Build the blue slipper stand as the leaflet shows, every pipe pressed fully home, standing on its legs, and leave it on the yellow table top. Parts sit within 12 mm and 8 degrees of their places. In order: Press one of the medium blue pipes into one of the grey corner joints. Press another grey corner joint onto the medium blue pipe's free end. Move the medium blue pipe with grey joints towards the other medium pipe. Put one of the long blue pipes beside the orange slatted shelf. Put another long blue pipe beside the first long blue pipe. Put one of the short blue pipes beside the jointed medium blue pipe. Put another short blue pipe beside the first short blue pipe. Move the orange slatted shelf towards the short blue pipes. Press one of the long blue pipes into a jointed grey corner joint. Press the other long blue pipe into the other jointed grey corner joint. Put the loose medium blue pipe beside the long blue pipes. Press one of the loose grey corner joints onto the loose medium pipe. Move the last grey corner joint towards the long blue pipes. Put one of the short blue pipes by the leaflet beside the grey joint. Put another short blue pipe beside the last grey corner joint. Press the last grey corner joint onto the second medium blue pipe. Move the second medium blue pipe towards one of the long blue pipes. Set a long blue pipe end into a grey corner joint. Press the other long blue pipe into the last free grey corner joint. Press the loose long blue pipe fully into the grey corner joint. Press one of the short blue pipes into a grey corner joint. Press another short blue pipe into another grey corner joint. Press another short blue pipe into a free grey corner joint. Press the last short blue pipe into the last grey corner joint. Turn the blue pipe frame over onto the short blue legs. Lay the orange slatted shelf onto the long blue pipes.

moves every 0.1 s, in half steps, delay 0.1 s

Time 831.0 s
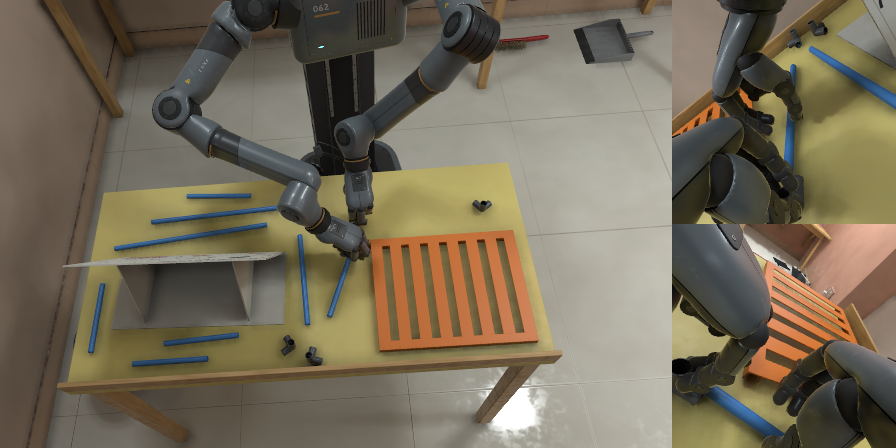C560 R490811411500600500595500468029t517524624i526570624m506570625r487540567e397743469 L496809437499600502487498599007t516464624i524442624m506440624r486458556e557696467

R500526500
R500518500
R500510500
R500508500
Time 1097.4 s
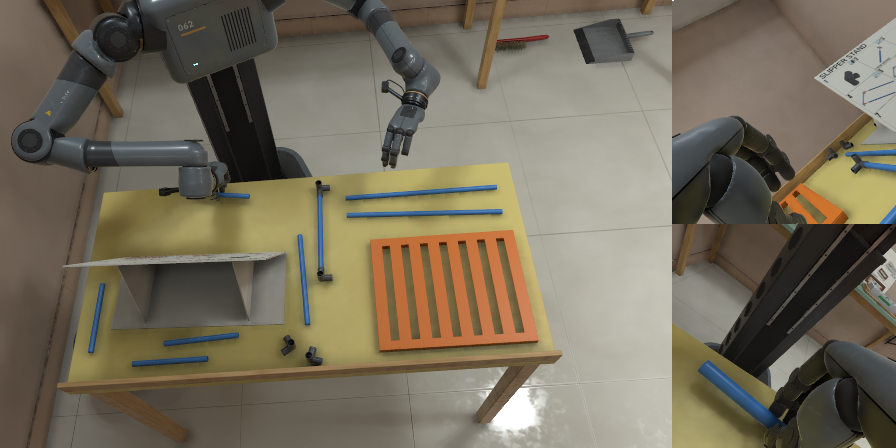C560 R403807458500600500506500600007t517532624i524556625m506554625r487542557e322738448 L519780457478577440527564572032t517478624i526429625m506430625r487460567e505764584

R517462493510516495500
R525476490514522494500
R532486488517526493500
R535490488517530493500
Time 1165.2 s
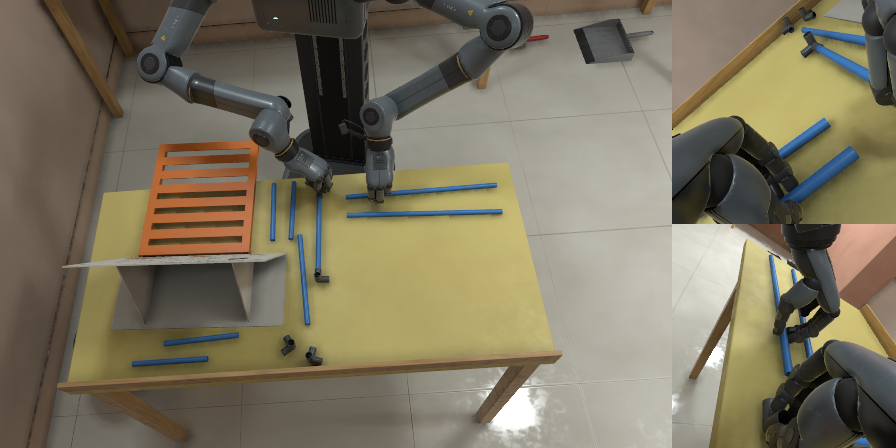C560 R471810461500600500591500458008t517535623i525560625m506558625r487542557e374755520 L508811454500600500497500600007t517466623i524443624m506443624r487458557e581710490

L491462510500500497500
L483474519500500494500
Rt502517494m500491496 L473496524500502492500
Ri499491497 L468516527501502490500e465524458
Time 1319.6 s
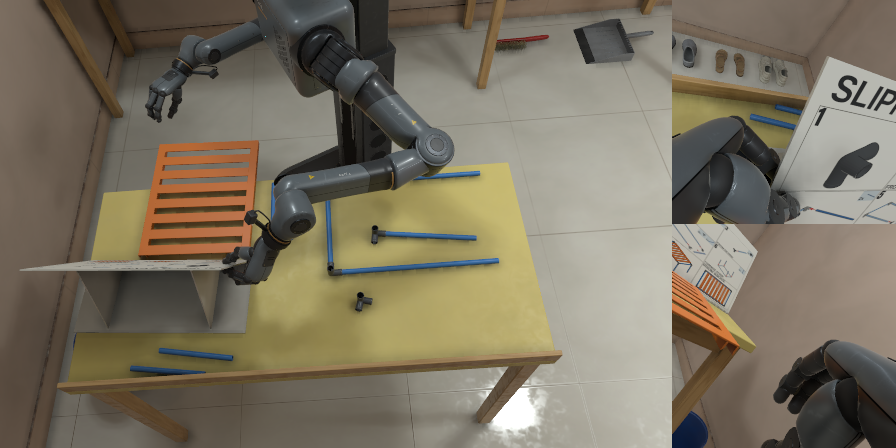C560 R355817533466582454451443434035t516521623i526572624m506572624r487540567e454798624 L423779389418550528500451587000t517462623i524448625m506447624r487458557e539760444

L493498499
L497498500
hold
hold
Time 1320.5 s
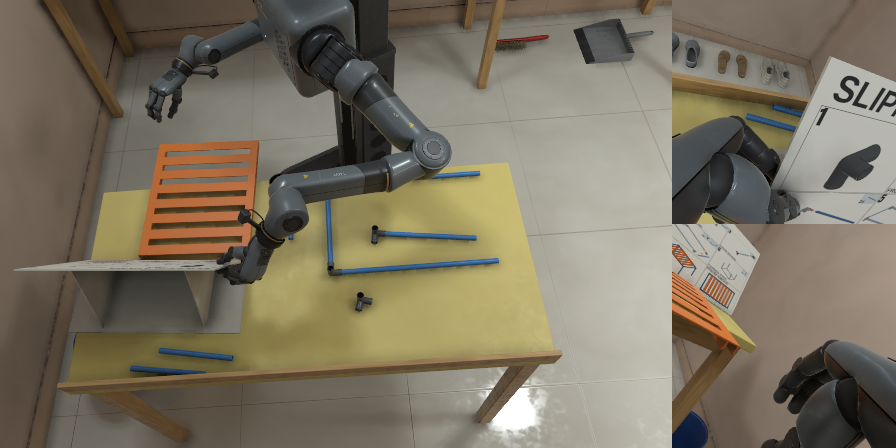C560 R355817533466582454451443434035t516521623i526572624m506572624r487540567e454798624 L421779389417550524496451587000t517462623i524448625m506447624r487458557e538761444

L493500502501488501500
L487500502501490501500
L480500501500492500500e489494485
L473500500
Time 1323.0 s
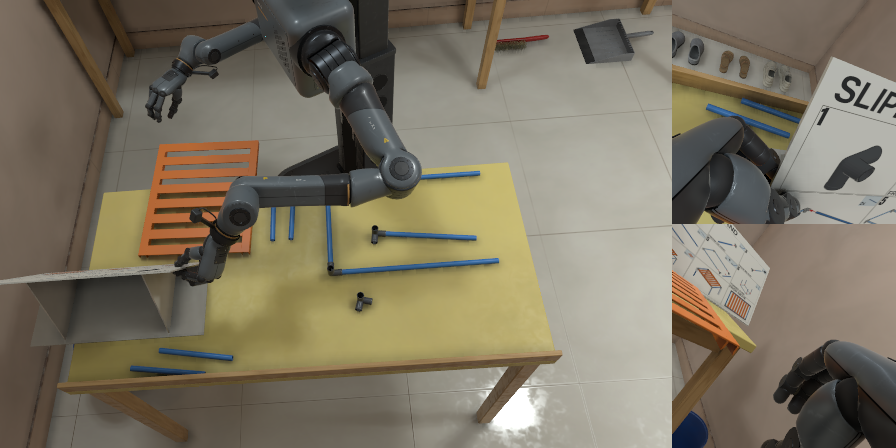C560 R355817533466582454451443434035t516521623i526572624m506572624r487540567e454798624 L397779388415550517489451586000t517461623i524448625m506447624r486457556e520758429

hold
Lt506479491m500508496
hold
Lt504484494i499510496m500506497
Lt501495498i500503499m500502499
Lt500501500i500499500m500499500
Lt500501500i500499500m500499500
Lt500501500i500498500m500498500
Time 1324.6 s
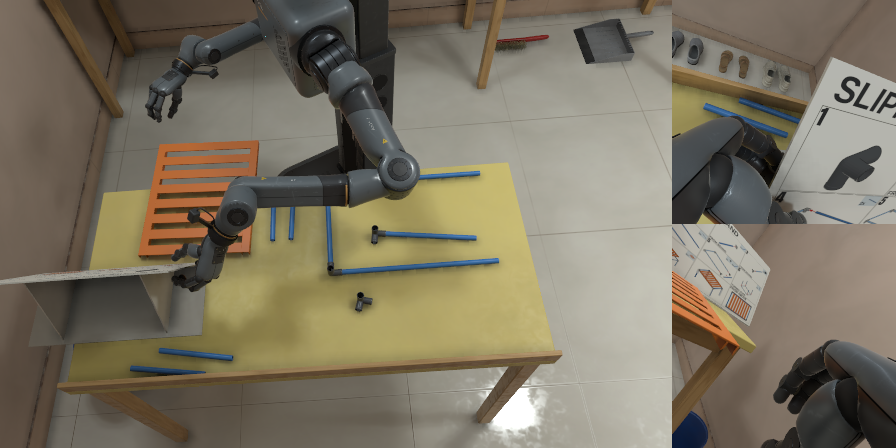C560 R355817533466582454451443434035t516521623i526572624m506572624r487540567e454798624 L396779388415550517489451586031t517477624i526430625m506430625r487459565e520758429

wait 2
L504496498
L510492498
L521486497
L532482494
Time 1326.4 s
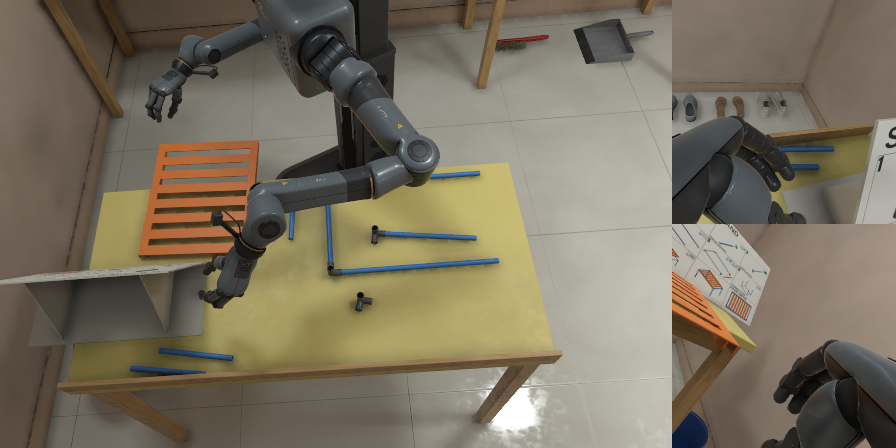C560 R355817533466582454451443434035t516521623i526572624m506572624r487540567e454798624 L416775375433571520505476597031t517477624i526430625m506429625r487460566e530749432

L514512469476520482500
L514510469476522482500
L514510469476522482500
L512510468478520483500
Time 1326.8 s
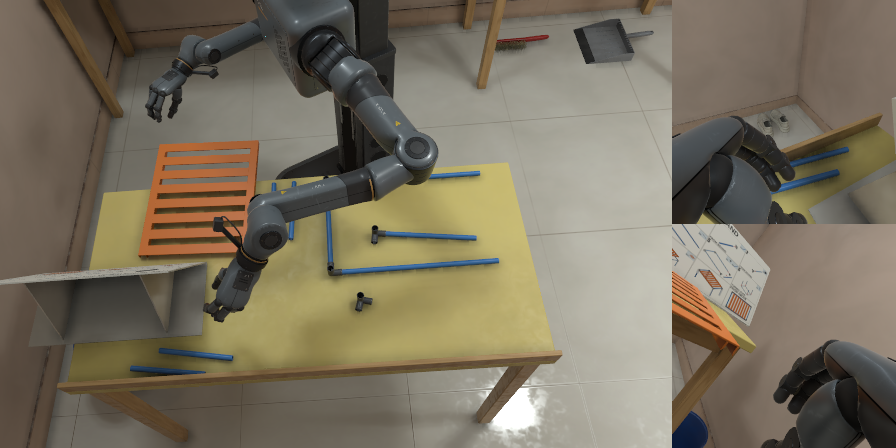C560 R355817533466582454451443434035t516521623i526572624m506572624r487540567e454798624 L420777368447583517518492598031t517477624i526430625m506429625r487460566e529744431

L510512471476520484500
L507512474474520487500
L503514479473520492500e499494499
L499514480471520496500e501500501
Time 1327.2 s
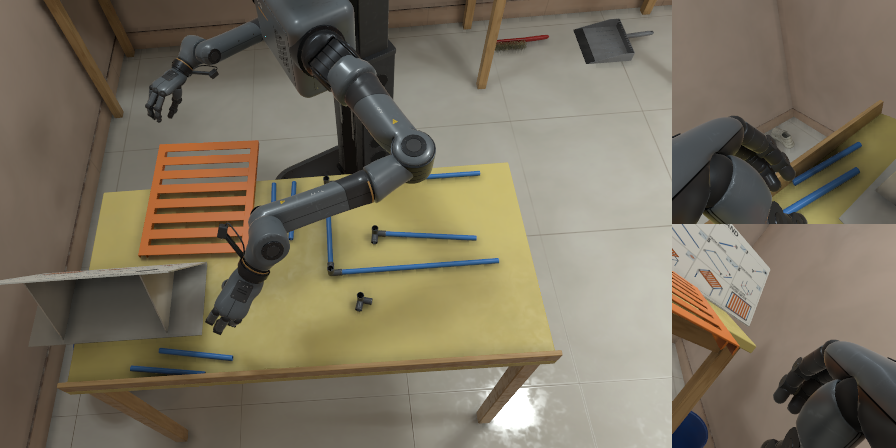C560 R355817533466582454451443434035t516521623i526572624m506572624r487540567e454798624 L422781361458590508533507594031t517477624i526430625m506429625r487460566e528742430

L498516482470520497500e503508503
L498518482470520500500e503514503
L496518480470522500500e500520503
L496516480470522500500e502518504
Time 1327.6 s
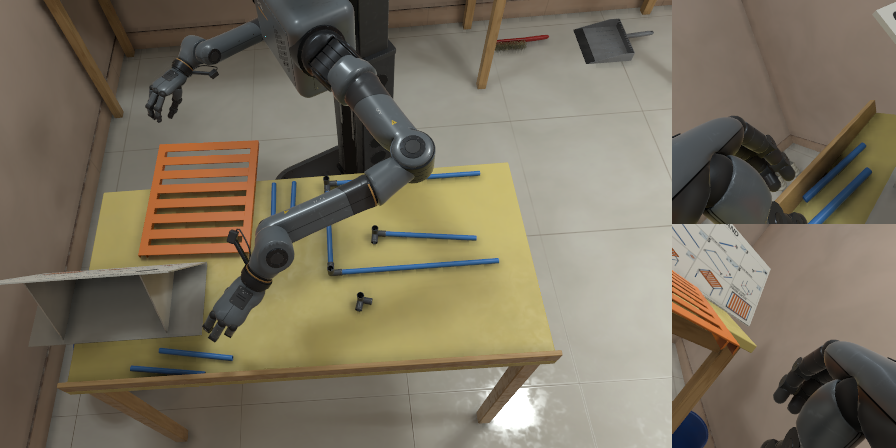C560 R355817533466582454451443434035t516521623i526572624m506572624r487540567e454798624 L421784357460591494548527584031t517477624i526430625m506429625r487460566e528744430

L496516483470520500500
L496518483469520499500
L496518483470520500500
L496518483470522500500
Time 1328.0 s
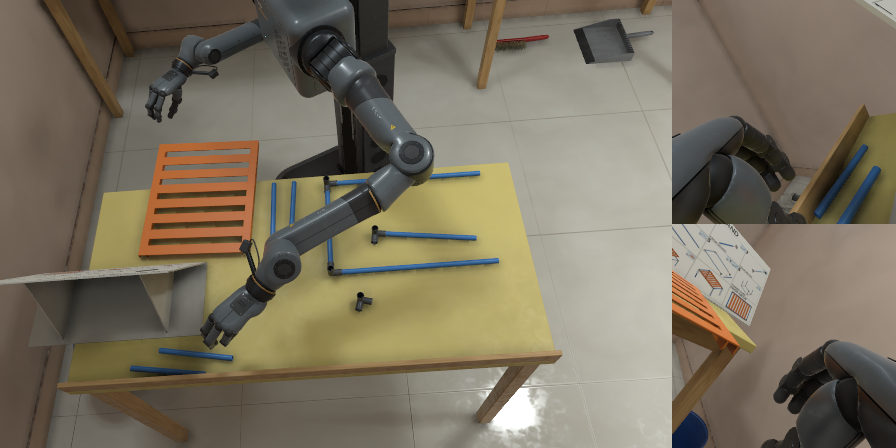C560 R355817533466582454451443434035t516521623i526572624m506572624r487540567e454798624 L420788352458589480560544567031t517477624i526430625m506429625r487460566e528749431

L496518483470522500500
L498518482470520500500
L498520482470520500500
L496518480470520500500
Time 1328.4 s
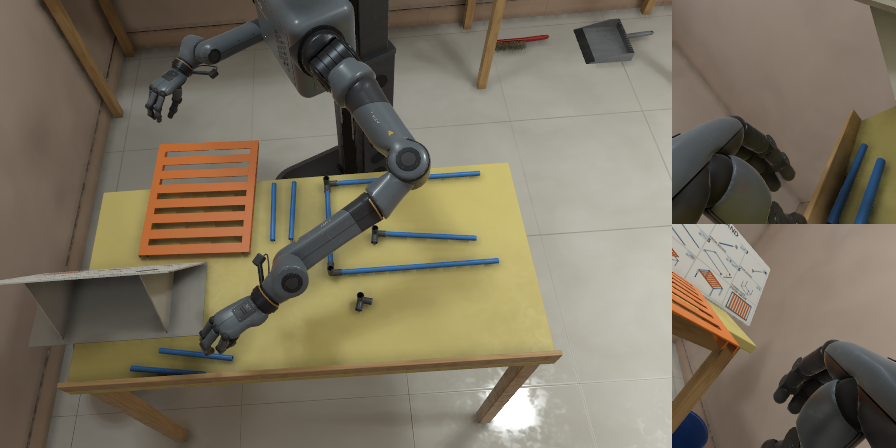C560 R355817533466582454451443434035t516521623i526572624m506572624r487540567e454798624 L420791348454583467569556545031t517477624i526430625m506429625r487460566e526753431

L496518483473518500500
L499514486477516498500
L498510490484512499500
L498504493490508499500
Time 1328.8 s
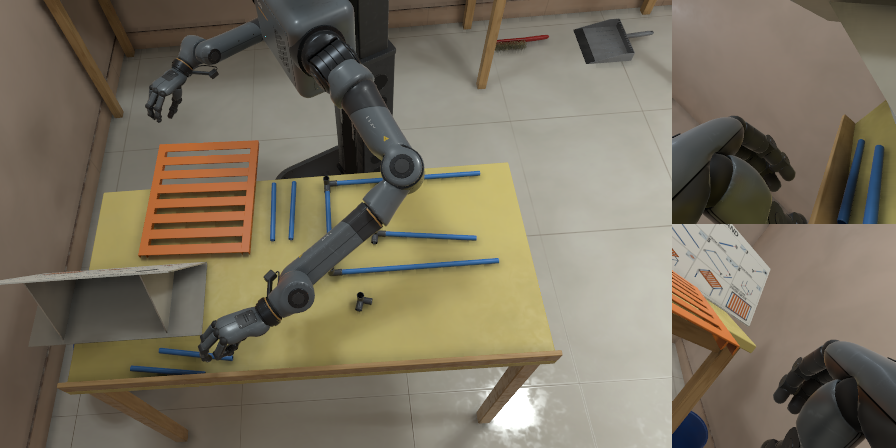C560 R355817533466582454451443434035t516521623i526572624m506572624r487540567e454798624 L419795344450576459574562525031t517477624i526430625m506429625r487460566e522755429

hold
hold
hold
Lt505498500i500496500m500499500
Lt529485498i502478500m500487503r500501507
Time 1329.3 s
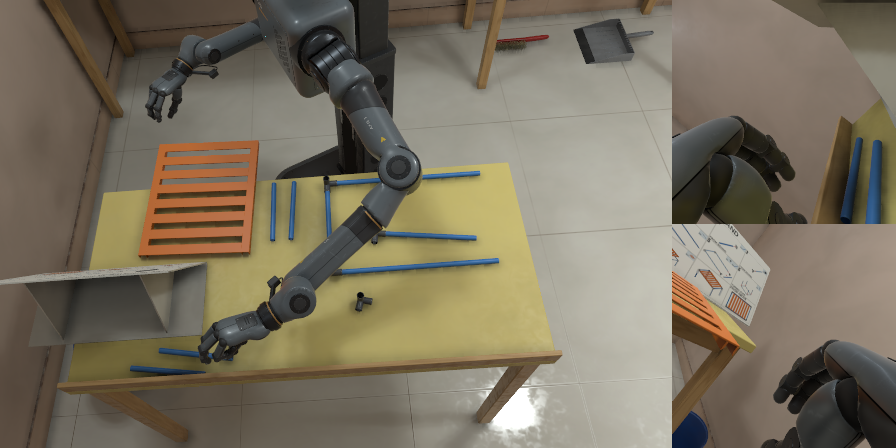C560 R355817533466582454451443434035t516521623i526572624m506572624r487540567e454798624 L419795344449575458575563521031t517477624i526429625m506429625r487460566e522755429

Lt548465486i504455492m500459502r500492533
Lt546447469i507439476m500441492r497451552
Lt520439457i505455477m500440479r492407531
Lt495452464r492409500
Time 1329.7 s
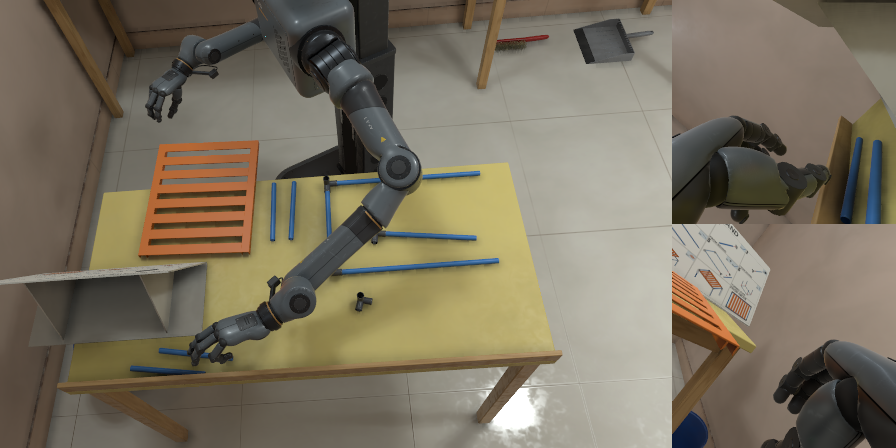C560 R355817533466582454451443434035t516521623i526572624m506572624r487540567e454798624 L419795344449575458575563521043t571436604i531375612m506380624r486436614e522755429

Lt487473480i501492492m500483488
Lt492492496i500500501m500496497
Lt496506506i497521517m500520512r500504503
Lt492521512i494555528m500567515r504544517
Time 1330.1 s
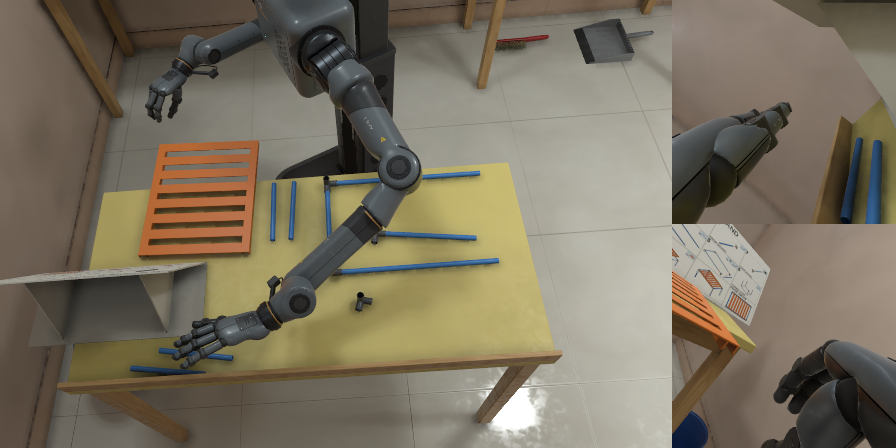C560 R355817533466582454451443434035t516521623i526572624m506572624r487540567e454798624 L419795344449575458575563521026t563401577i533362602m506354608r479361602e522755429

Lt481534510i492576521m500595483r508586499
Lt470544501i494565507m500576456r507586463
Lt472536495m500536455r504552452
Lt480523493
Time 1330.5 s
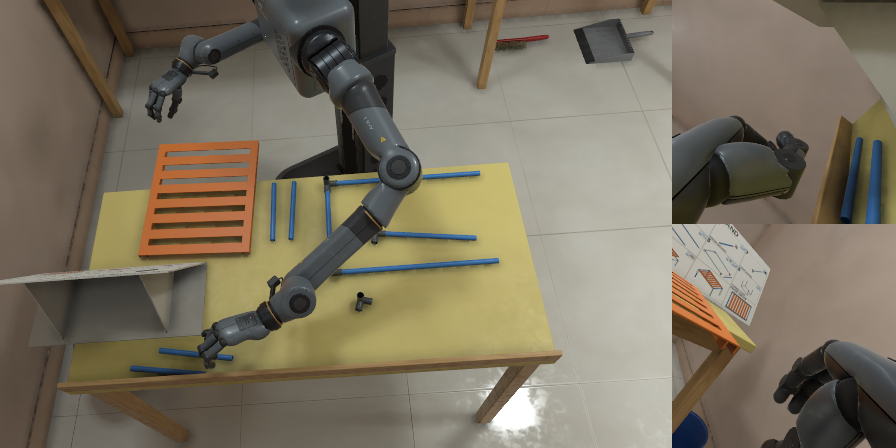C560 R355817533466582454451443434035t516521623i526572624m506572624r487540567e454798624 L419795344449575458575563521000t539439587i525441627m506453589r487454590e522755429

Lt490509496i500502499m500501492
Lt491503495i500498501r500501494
L492502500t497501497i500502500m500500499r500500495
L477506498501498499500t498502499
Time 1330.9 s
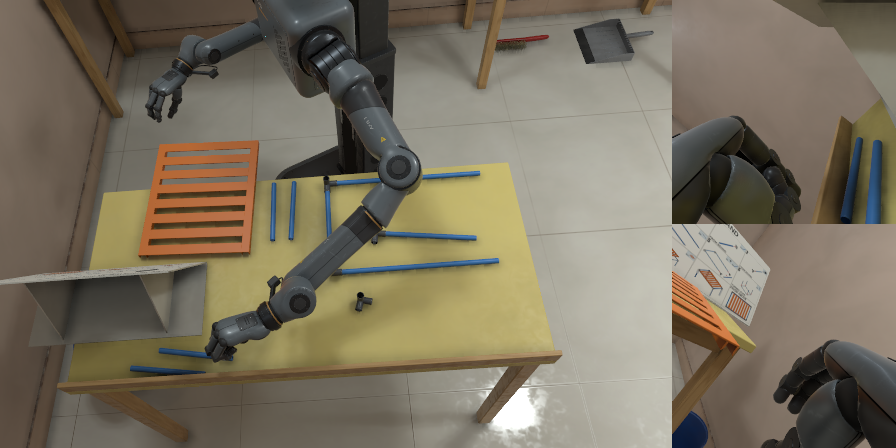C560 R355817533466582454451443434035t516521623i526572624m506572624r487540567e454798624 L418795343449575458575563521000t526454583i524450625m506456575r487460569e522755429

L459512495503498494500t499501499i500503499
L442516493502498491500t499500498
L430516491502496489500t499499498
L429518493504496490500
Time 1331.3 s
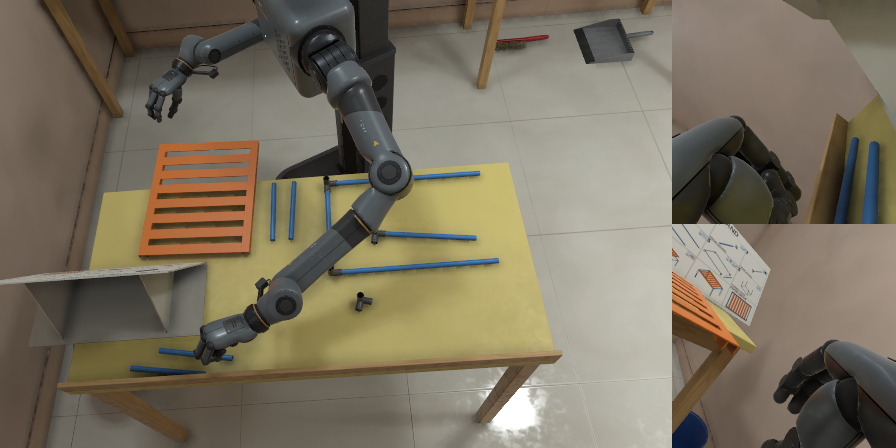C560 R355817533466582454451443434035t516521623i526572624m506572624r487540567e454798624 L409798342453578458577559524000t525457581i524452624m506456575r487460567e512757425

L432518493504496490500t499499499
L434522492502496491500
L447526490503496494500
L462532488
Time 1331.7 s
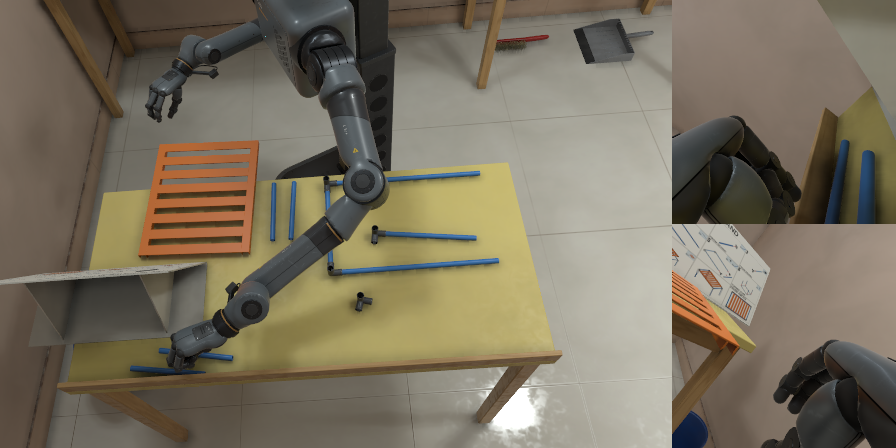C560 R355817533466582454451443434035t516521623i526572624m506572624r487540567e454798624 L394803341460582459581553527000t524456581i524452624m506456575r487460567e498758421

L477532487
L485528492
L493522496
L499518499499500499500
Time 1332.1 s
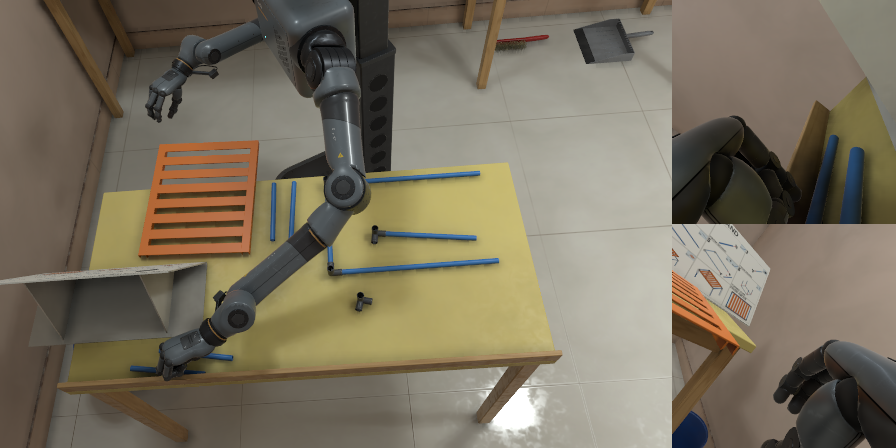C560 R355817533466582454451443434035t516521623i526572624m506572624r487540567e454798624 L389809338461583459581552528000t524456581i524452624m506456575r487460567e492761421

L499510501
L500504506
L502500513
L502498518
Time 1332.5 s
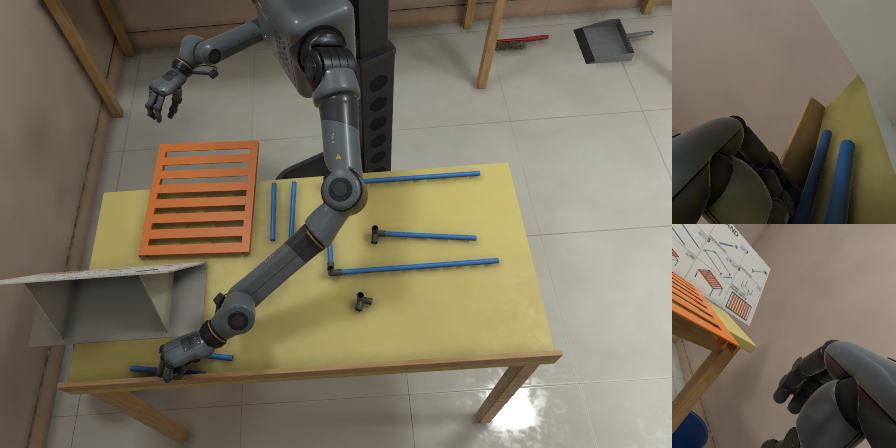C560 R355817533466582454451443434035t516521623i526572624m506572624r487540567e454798624 L389811339461583459581552528000t524456581i524452624m506456575r487460567e492763422

L504494520
L502486515
L500486503
L496492486
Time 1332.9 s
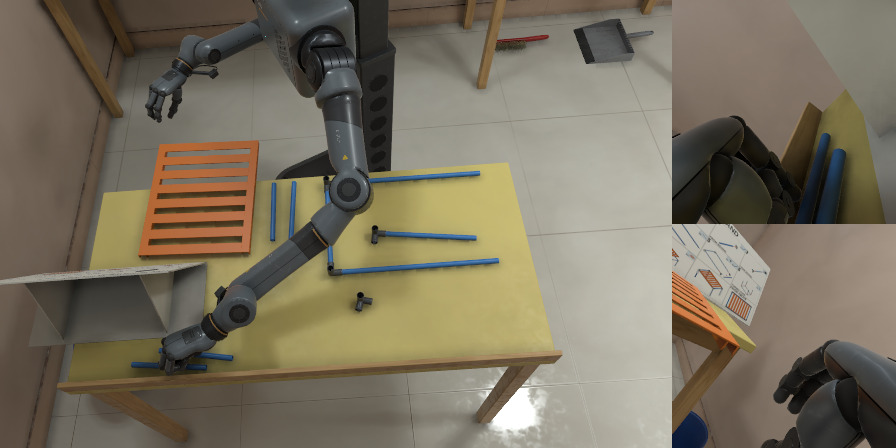C560 R355817533466582454451443434035t516521623i526572624m506572624r487540567e454798624 L390809342461582459581552528000t524456581i524452624m506456575r487460567e495764423

L497502479
L499510486
L500516494
L499516499
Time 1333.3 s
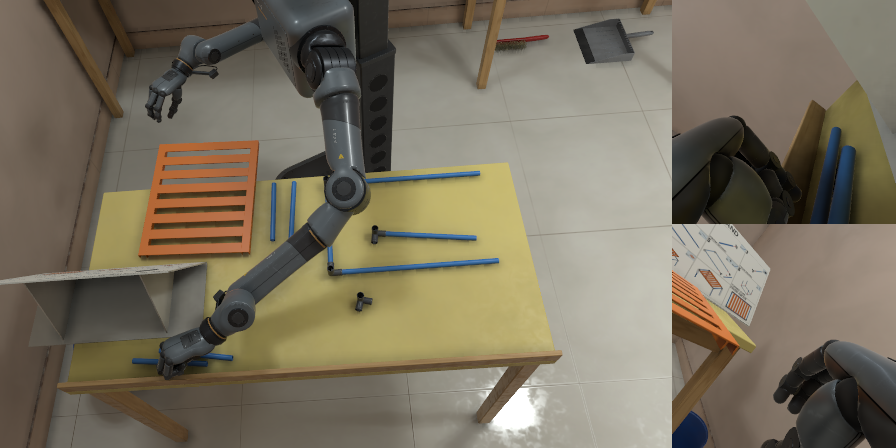C560 R355817533466582454451443434035t516521623i526572624m506572624r487540567e454798624 L389810339461583459581552528000t524456581i524452624m506456575r487460567e492762422

L501514501
L502506504
L500500508
L501494514
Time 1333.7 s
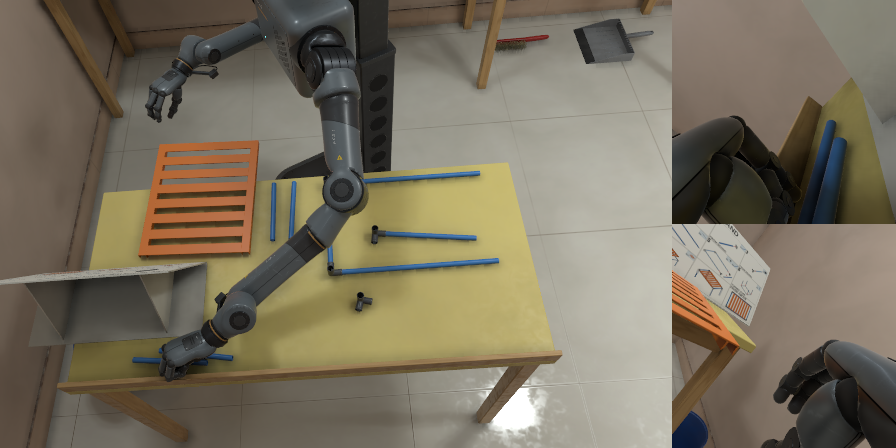C560 R355817533466582454451443434035t516521623i526572624m506572624r487540567e454798624 L389813340461583459581552528000t524456581i524452624m506456575r487460567e492764423

L502492518
L504494522
L503494524
L501494525
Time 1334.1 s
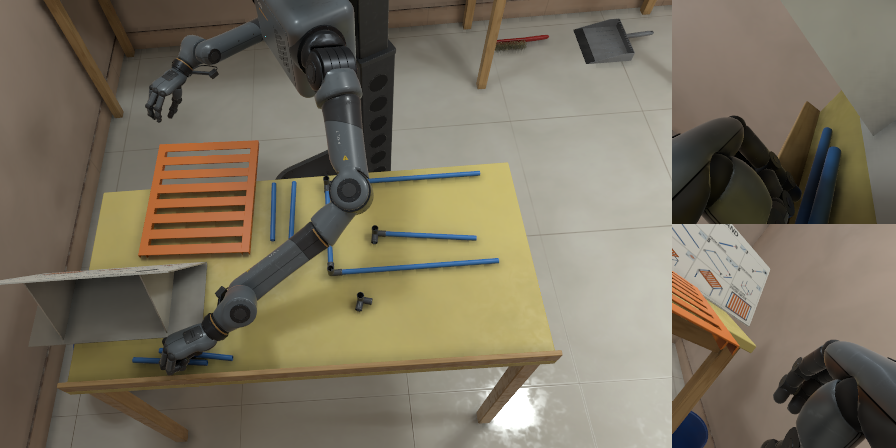C560 R355817533466582454451443434035t516521623i526572624m506572624r487540567e454798624 L390811344461583459581552528000t524456581i524452624m506456575r487460567e497766424

L505484521
L511472515
L520462507501498499500
L530458505501496499500
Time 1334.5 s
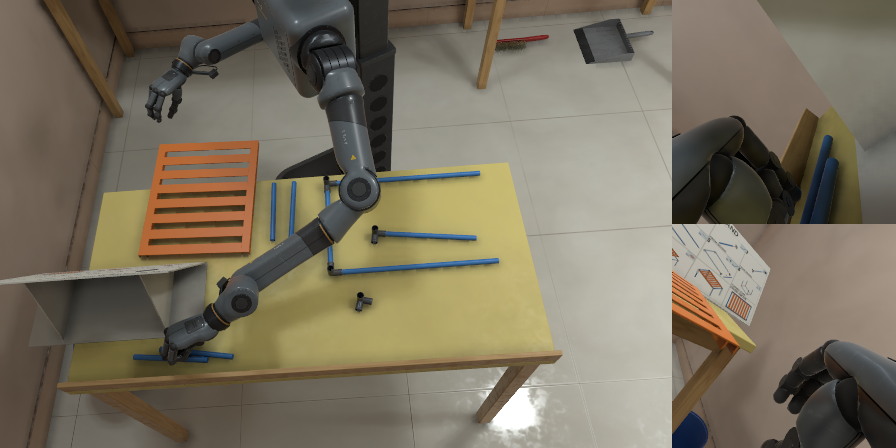C560 R355817533466582454451443434035t516521623i526572624m506572624r487540567e454798624 L392807348461583459581552528000t524456581i524452624m506456575r487460567e502765425

L537464504503490494500
L538480502505478488500
L541490499505470486500
L541494499505468483500
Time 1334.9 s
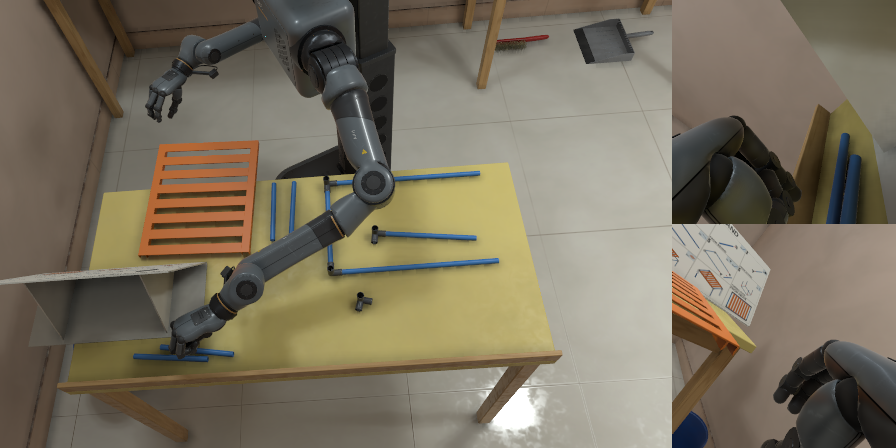C560 R355817533466582454451443434035t516521623i526572624m506572624r487540567e454798624 L400801348471586457580546539000t524456581i524452624m506456575r487460567e509763426

L541492499505466483500
L540492498505466483500
L540496498506466481500
L538496499508466483500
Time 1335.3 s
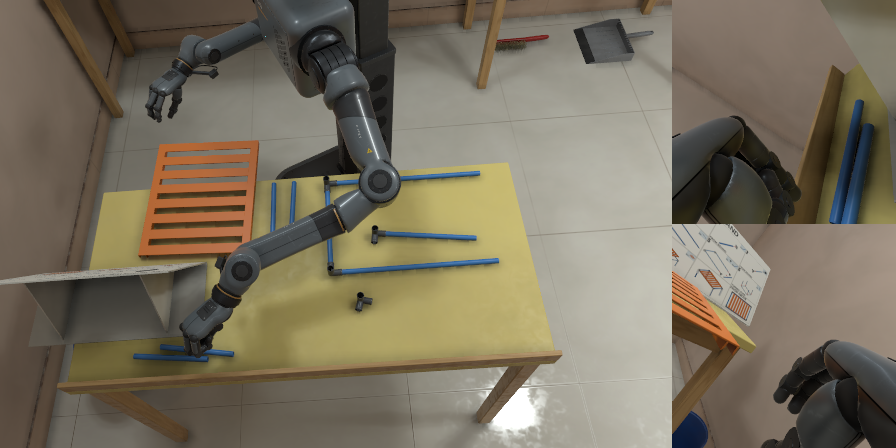C560 R355817533466582454451443434035t516521623i526572624m506572624r487540567e454798624 L410799348493589456573535559000t524456581i524452624m506456575r487460567e510763426

L535496499506470484500
L528494498504476487500
L517496499502484491500
hold
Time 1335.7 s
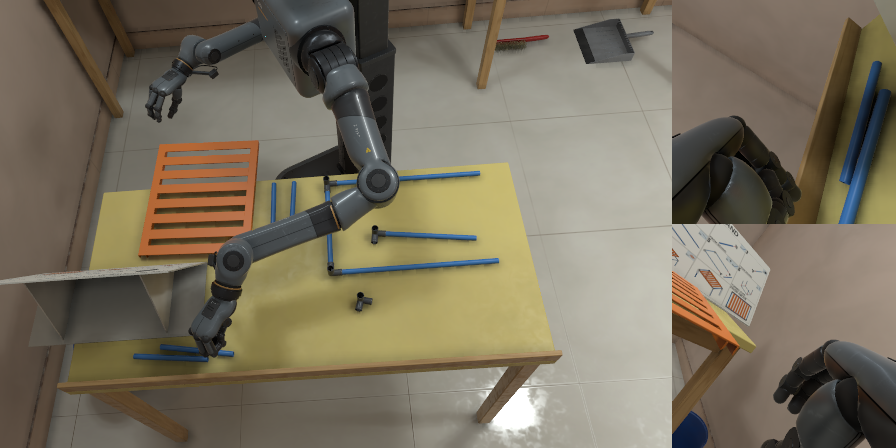C560 R355817533466582454451443434035t516521623i526572624m506572624r487540567e454798624 L418798348511591459562526574000t524456581i524452624m506456575r487460567e509761425

hold
hold
L501500499t500499502i500498501
Lt499501516i502483504
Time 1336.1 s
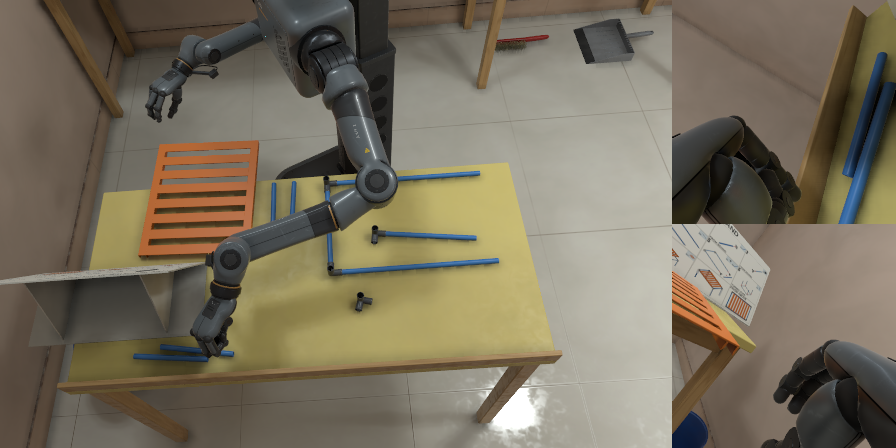C560 R355817533466582454451443434035t516521623i526572624m506572624r487540567e454798624 L418799348512591460562525575000t524456581i524452624m506456575r487460567e509761425

L500500500t496518537i503469505
Lt494547540i505451500
Lt495551525i504462497
Lt497539506i503473495
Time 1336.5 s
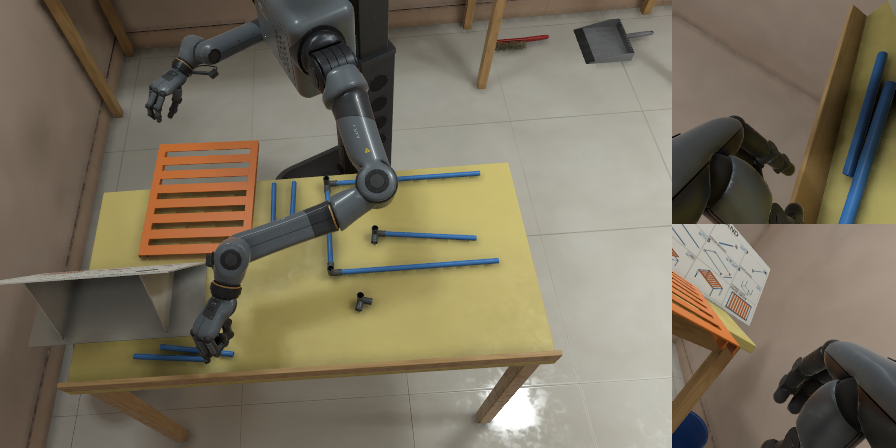C560 R355817533466582454451443434035t516521623i526572624m506572624r487540567e454798624 L418799348512591460562525575046t518494625i528407627m506456575r487460567e509761425

Lt499519497
hold
hold
hold
L500500500501498501500t500495501i500505501
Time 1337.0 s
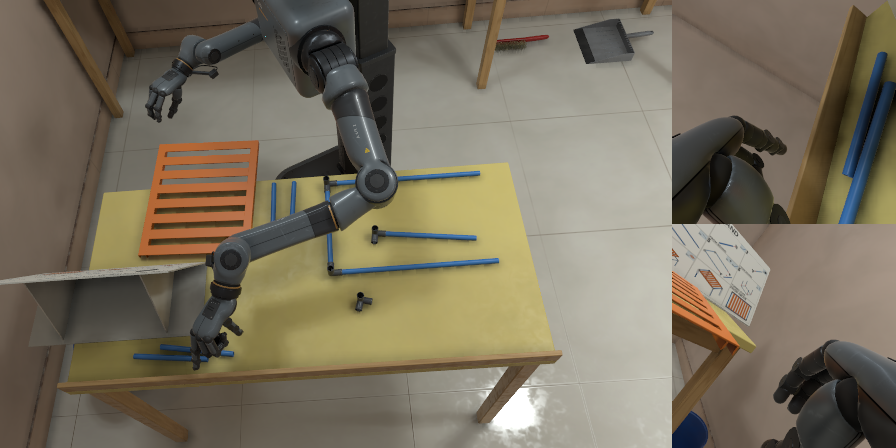C560 R355817533466582454451443434035t516521623i526572624m506572624r487540567e454798624 L418799348512591460562525575071t517513622i529395624m506456575r487460567e509761425

L500502500504494504500t500490501i499511501
L500502500508490509500t500489501i499511501
L501502499511488515500t500488501i499512500
L503504500514484520500t500486500i499512500
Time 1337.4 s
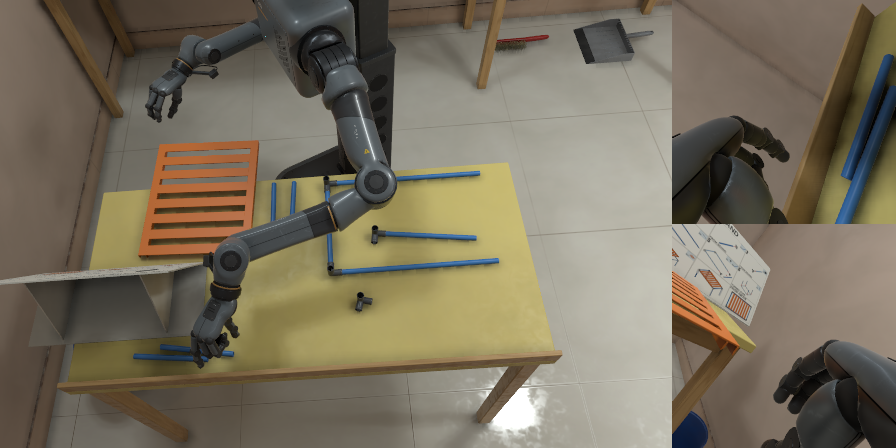C560 R355817533466582454451443434035t516521623i526572624m506572624r487540567e454798624 L418799348508594466555524580052t517501623i528408625m506456575r487460567e508763426

L503508503515480522500t500487500i499511500
L501506501515480522500t500488500i499511500
L501506501517480523500t500489500i499512500
L501506501517480523500t500490500i499512500
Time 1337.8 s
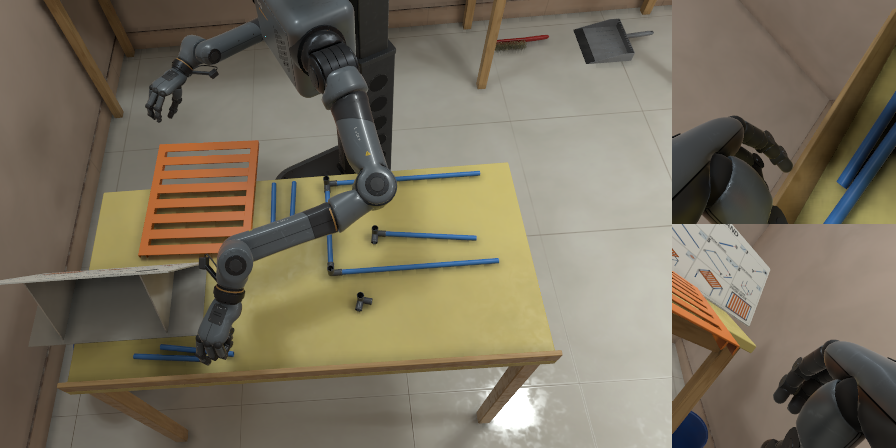C560 R355817533466582454451443434035t516521623i526572624m506572624r487540567e454798624 L418801348496597478538522590029t517485624i526423625m506456575r487460567e507767427

L501508501517480520500t499492500i499507500
L503508500517480520500t500493500i500506500e497512506
L503506500517480523500t500500499i500505499
L503506500517480523500t501493498i499512497m500500497r500499498
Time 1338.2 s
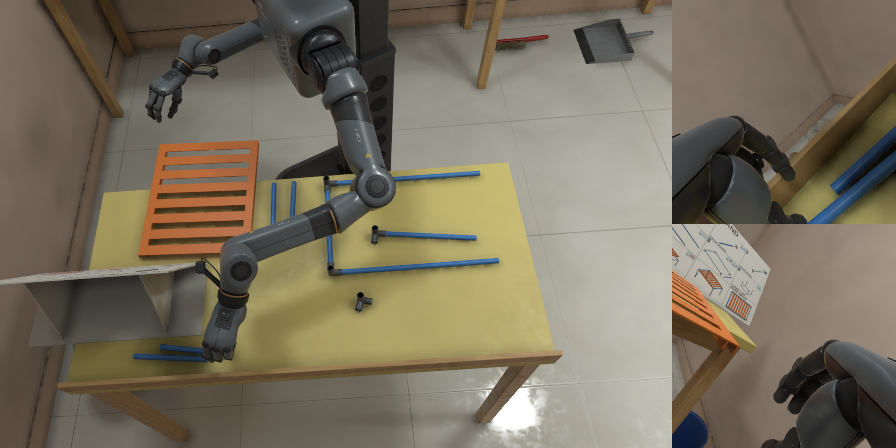C560 R355817533466582454451443434035t516521623i526572624m506572624r487540567e454798624 L418802349482598489521515597016t517477623i525432625m506456575r487460567e507771429

L503508503515480522500t500498500i500501500m500500499r500499500
L503508503515480522500t500494499i499504499r500500499
L503508503515482522500t499502501i500495501m500500502r500500501
L501508501517482523500t499501501
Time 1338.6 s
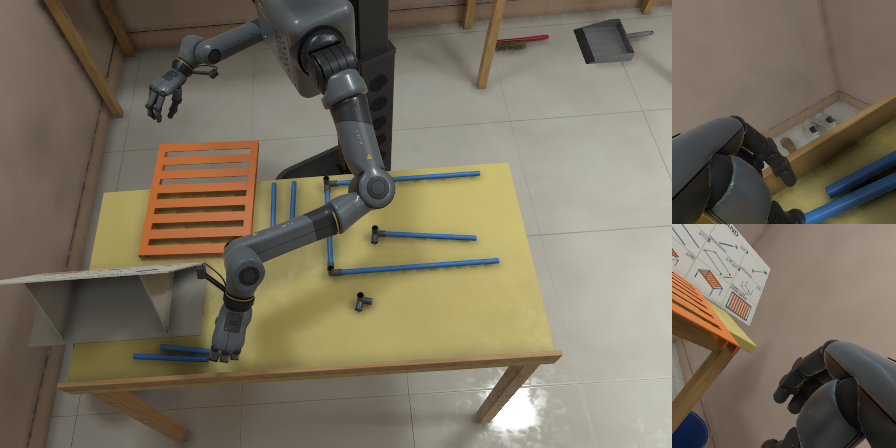C560 R355817533466582454451443434035t516521623i526572624m506572624r487540567e454798624 L418804350467594497505505600010t517473623i525437624m506456574r487460566e506775432

L501508501517480523500t500502501r500500501
L501508501515482519500
L501506501512484516500
L501504501509490511500
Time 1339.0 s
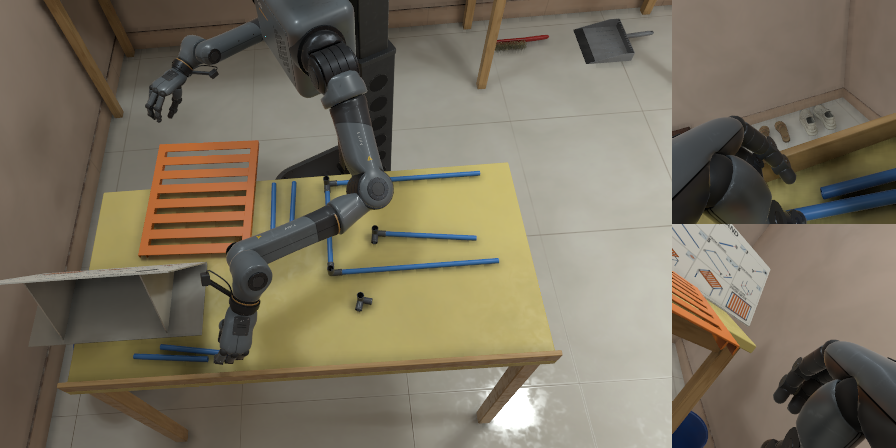C560 R355817533466582454451443434035t516521623i526572624m506572624r487540567e454798624 L418805350453588502492494599014t517475624i525433624m506456575r487460567e505779434

L500504503505494507500
hold
hold
L500498500500500500500
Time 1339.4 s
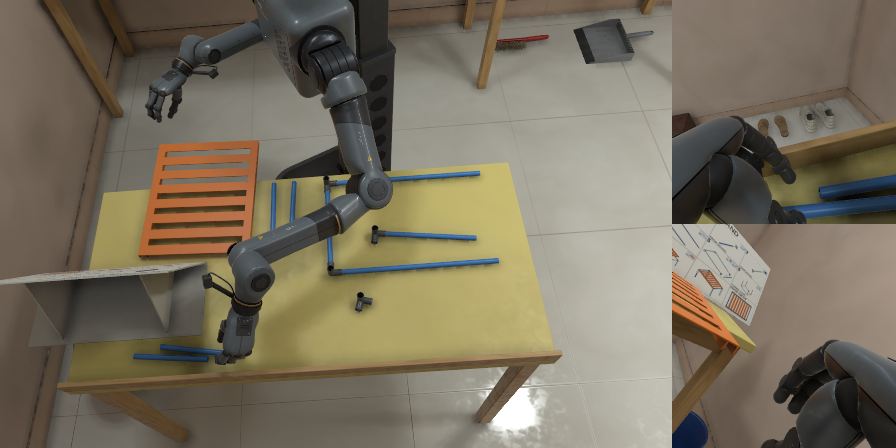C560 R355817533466582454451443434035t516521623i526572624m506572624r487540567e454798624 L418806350450587502489491599014t517475624i525433624m506456575r487460567e505780435

hold
L500500500
L497504500
L493510502
L489518503
L487524502
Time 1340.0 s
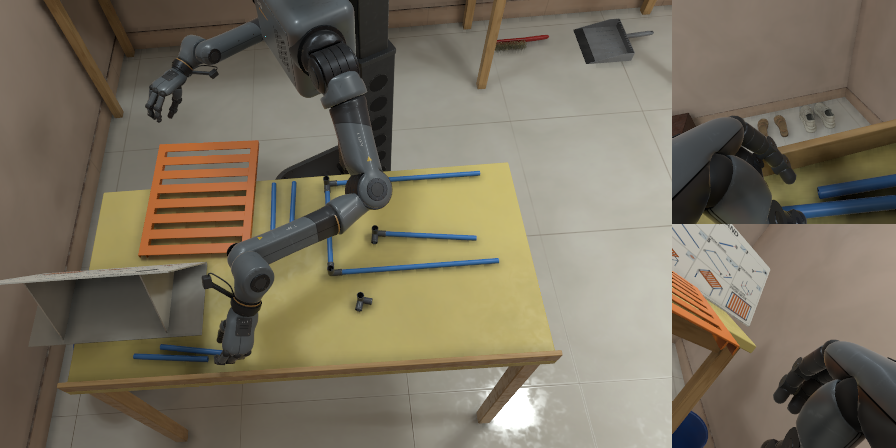C560 R355817533466582454451443434035t516521623i526572624m506572624r487540567e454798624 L417807350450587502489491599014t517475624i525433624m506456575r487460567e504781435

L490524502
L496520502500498500500
L499518501
L500518500
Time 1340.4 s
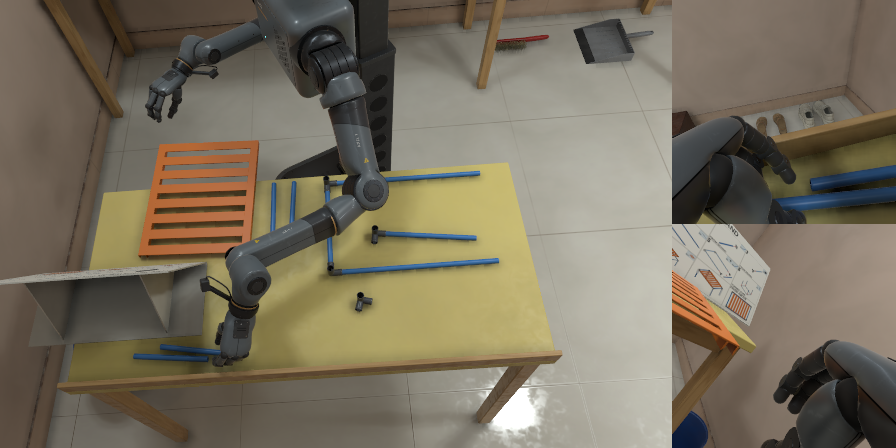C560 R355817533466582454451443434035t516521623i526572624m506572624r487540567e454798624 L415812351450587502488491599014t517475624i525433624m506456575r487460567e502782436

L500516500e503498500
L500510500
hold
L500506500t499499500
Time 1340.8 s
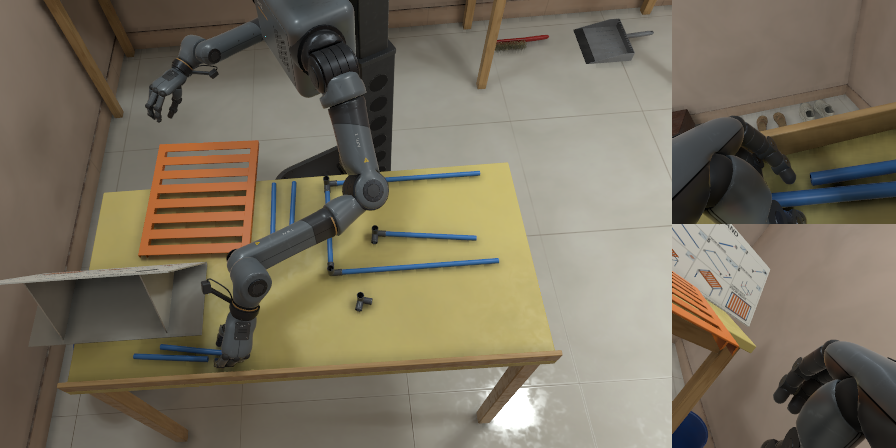C560 R355817533466582454451443434035t516521623i526572624m506572624r487540567e454798624 L415814351450587502489491599014t517475624i525433624m506456575r487460567e503782436

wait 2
L500504500
L500502500t499497500i500501501
Lt500495500i500503501
Lt500495500i500504500
L501502499t500494500i500507500
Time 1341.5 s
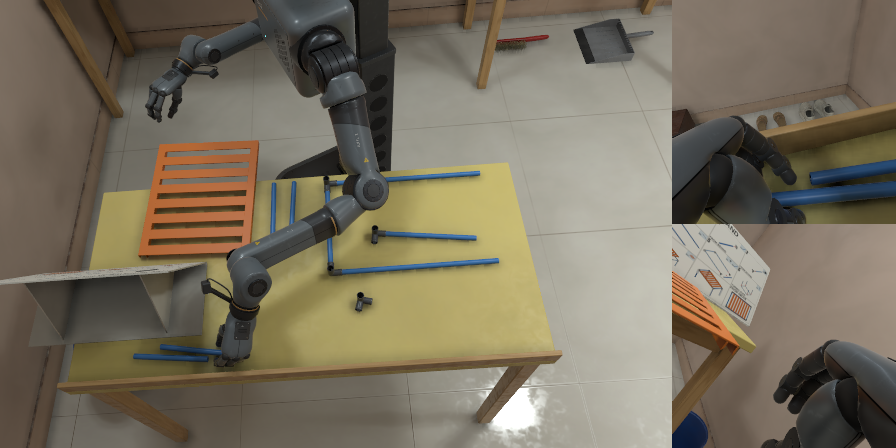C560 R355817533466582454451443434035t516521623i526572624m506572624r487540567e454798624 L415814351450587502489491599010t517472624i525436625m506456575r487460567e503782436

Lt499495500i499506500
Lt499494500i499506500
L500502500t499494499i499507499
Lt499493499i499507499
